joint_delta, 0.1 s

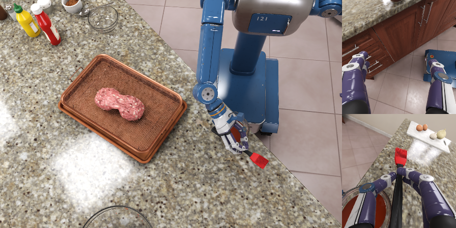R joints 141 2 83 72 -42 -36, 725 -88 106, 52 64 -57, 85 -42 31, 6, tips 0 -14 145, 12 3 144, -12 15 147. L joints 170 67 103 -17 -55 -6, 516 316 57, 28 -73 -63, -96 -20 -19, 126, tips 0 75 145, 12 -74 147, -12 -74 147. Torso joints 619. Camera 1082 -238 1098, -41 -10 -91, -13 99 -5

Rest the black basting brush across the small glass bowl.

R564522613525513434494t500508497i500499500m500489496 L502502501496501503500
